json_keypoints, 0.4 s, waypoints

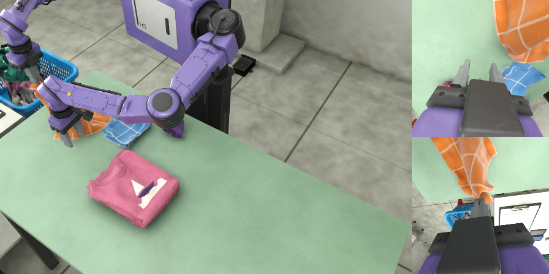R 462 -259 986, 0 0 -100, 98 19 0, 2. L 497 -37 882, 0 -1 -100, -97 -24 0, 46. Base. Camera 815 829 1835, -48 -43 -76, -66 75 0
{"right": {"points": [461.1, -258.7, 1106.0, 450.9, -260.7, 985.9, 472.4, -256.6, 986.0]}, "left": {"points": [497.4, -36.6, 1001.8, 465.1, -45.0, 881.8, 529.7, -29.4, 881.7]}, "base": [0.0, 0.0, 0.000]}

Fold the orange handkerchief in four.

{"right": {"points": [474.9, -267.5, 1078.2, 465.3, -269.4, 958.2, 485.0, -265.5, 958.2]}, "left": {"points": [497.6, -38.2, 1001.6, 465.1, -46.0, 881.6, 530.0, -31.5, 881.5]}}
